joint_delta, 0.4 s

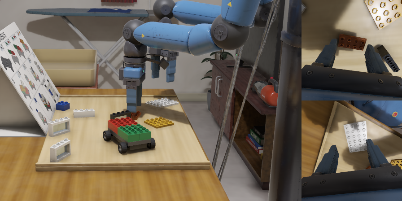R joints 1 -26 124 0 -98 -38, 273 -219 104, 0 0 -100, -60 80 0, 62. L joints -44 8 81 0 -90 29, 375 -66 49, 0 0 -100, 26 97 0, 63. Torso joints 799. Base. Camera 450 1410 482, -8 -96 -27, -100 8 2

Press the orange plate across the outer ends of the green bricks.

L502503473500525498500 B500500500
